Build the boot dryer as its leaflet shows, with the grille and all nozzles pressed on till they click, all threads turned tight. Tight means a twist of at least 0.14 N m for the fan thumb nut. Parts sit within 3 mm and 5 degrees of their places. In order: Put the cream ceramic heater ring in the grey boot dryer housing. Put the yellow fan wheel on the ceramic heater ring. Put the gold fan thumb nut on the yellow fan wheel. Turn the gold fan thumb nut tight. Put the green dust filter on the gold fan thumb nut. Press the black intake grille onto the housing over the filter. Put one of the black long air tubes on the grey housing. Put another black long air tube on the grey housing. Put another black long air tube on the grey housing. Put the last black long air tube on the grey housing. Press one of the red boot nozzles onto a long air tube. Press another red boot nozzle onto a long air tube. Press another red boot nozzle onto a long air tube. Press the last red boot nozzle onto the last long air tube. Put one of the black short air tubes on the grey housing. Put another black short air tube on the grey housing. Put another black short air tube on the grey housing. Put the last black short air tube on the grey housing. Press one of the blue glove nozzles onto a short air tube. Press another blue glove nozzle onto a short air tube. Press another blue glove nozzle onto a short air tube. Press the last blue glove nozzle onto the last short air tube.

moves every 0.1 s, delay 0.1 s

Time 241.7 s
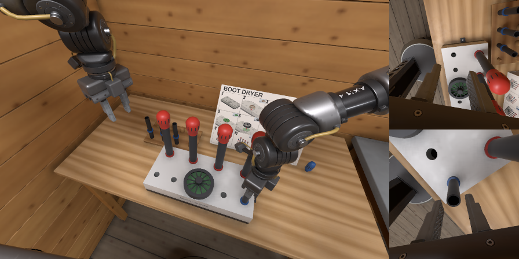C546 R546631309501600500566499575034e598534313 L446585347500600500562500578040e395499313

R524450501 L498535542501501500500
R528450501 L499534542501501500500
R529451501 L499534542501502500500
R529452501e529467463 L498535542e517532524
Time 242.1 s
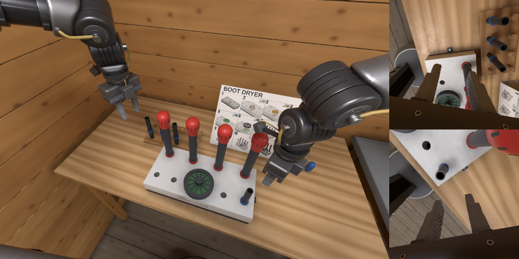C546 R556610309500600501566499575034e609517303 L446599364500600500564500577040e402508323

R529452501e527469461 L498535542e519534523
R529453501e524471460 L498535542501501500500e522533521
R529453501e518468457 L498536542e525536520
R529455501e513470459 L499535541501501500500e528538519
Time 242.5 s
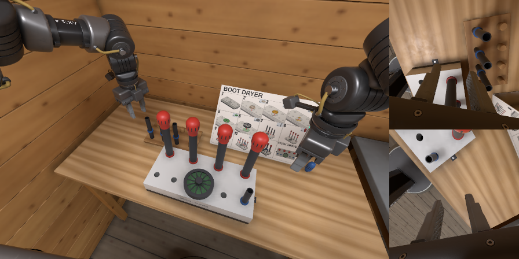C546 R568591309500600500566499575034e620505287 L445614381500600500565500576040e411521332

R525459501e509476464 L499533537501501500500e529539516
R522464500e504478468 L498531533501501500500e530537513
R517473501e501482476 L499527525
R512480501 L499522518501501500500
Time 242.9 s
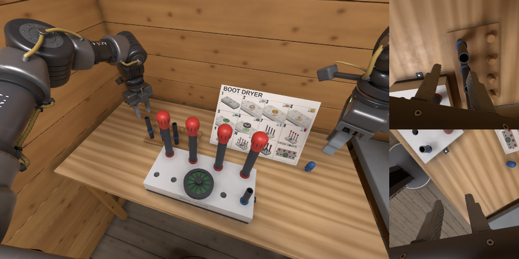C546 R577575310500600500566500575034e624494271 L444627395500600500566501575040e423537339

R507489500 L500516511e514522504
L500512504
L500507501
hold
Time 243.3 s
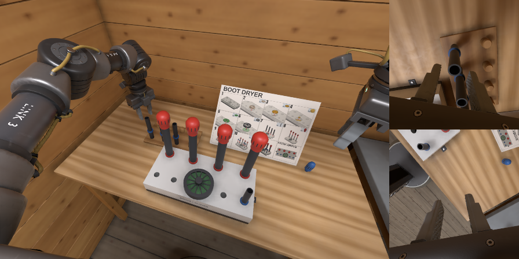C546 R580571310500600500566500575034e625491267 L444633399500600500567500575040e429546340

L500500500
hold
hold
L501509500
L502520500
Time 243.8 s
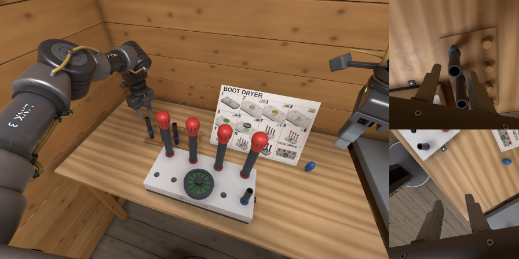C546 R580571310501600500566500575034e625491267 L444633399500600500567500575040e429546341

L502528499499500499500
L501527500
L500519500500500500500
L500510500
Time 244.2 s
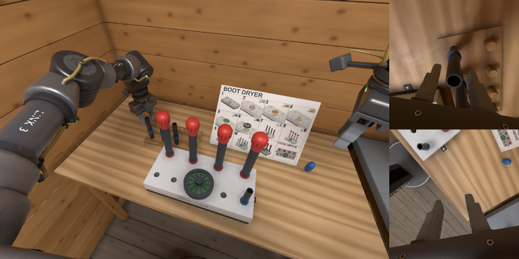C546 R580571310501600500566500575034e625491267 L445643399501600499566500575040e432553341

hold
hold
hold
L500500500500500500460
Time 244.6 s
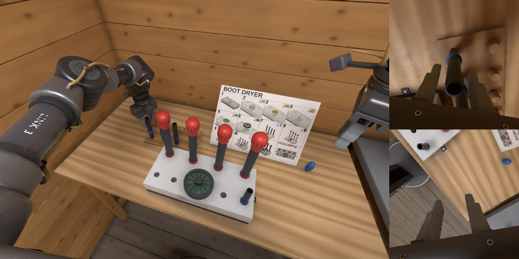C546 R580571310501600500566499575034e624491267 L445645399500600500567500575040e432555341

hold
hold
hold
hold
